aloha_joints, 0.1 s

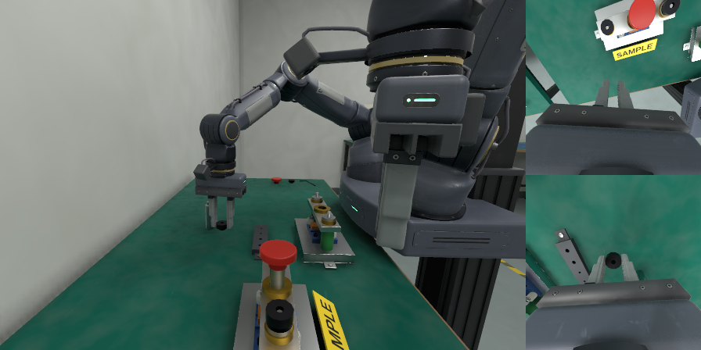R joints -25 75 19 59 -39 65 -26, 522 131 58, 0 0 -100, 99 -17 0, 29. L joints 51 3 10 103 -18 61 -55, 302 486 217, 0 0 -100, -35 -94 0, 15. Torso joints 509. Base. Camera 413 696 314, 2 -97 -23, -100 -2 1
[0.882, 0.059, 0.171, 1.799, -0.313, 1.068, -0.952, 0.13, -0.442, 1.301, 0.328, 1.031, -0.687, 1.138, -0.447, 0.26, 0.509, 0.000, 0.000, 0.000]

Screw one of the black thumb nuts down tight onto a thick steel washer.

[0.882, 0.060, 0.171, 1.799, -0.313, 1.068, -0.951, 0.13, -0.432, 1.164, 0.353, 1.273, -0.711, 1.076, -0.485, 0.00, 0.509, 0.000, 0.000, 0.000]
